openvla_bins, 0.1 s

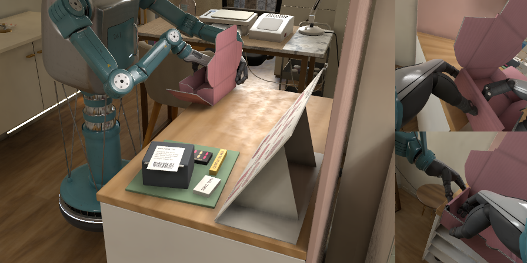R 37 -220 1763, 19 71 67, 95 4 -32, 39, tips 14 16 125, 21 70 125, 4 70 126. L 122 -227 1760, -60 70 -38, -78 -39 49, 90, tips 14 5 125, 21 -97 127, 4 -102 125. Base. Camera 1486, 1 -88 -47

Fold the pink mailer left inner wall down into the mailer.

127 129 128 124 129 134 62 128 128 128 128 128 128 128 128 128 128 128 128 128 128 128 201 128 128 128 128 128 128 128 128 128 128 128 128
